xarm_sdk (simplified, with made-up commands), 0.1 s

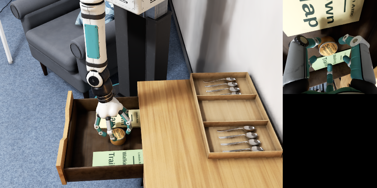R 430 333 61, 1 32 -95, 30 90 31, 85, tips 0 -51 147, 48 -16 146, 30 41 147, -30 41 147, -48 -16 146. Camera 957 931 1008, -54 -48 -69, -66 75 0
arm.set_servo_cartesian([430.2, 333.2, 60.9, 162.1, -5.0, 163.0])
arm.set_gripper_position(458)
arm.move_thumb(0.0, -51.0, 146.5)
arm.move_index(48.5, -15.9, 146.3)
arm.move_middle(29.8, 40.7, 146.8)
arm.move_ring(-29.6, 40.7, 146.9)
arm.move_little(-48.2, -15.6, 146.4)

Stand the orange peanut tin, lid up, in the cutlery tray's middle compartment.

arm.set_servo_cartesian([429.9, 332.5, 43.9, 162.1, -4.9, 163.0])
arm.set_gripper_position(461)
arm.move_thumb(0.0, -51.2, 146.5)
arm.move_index(48.8, -16.1, 146.4)
arm.move_middle(30.0, 41.0, 146.9)
arm.move_ring(-29.8, 41.0, 146.9)
arm.move_little(-48.1, -16.2, 146.2)
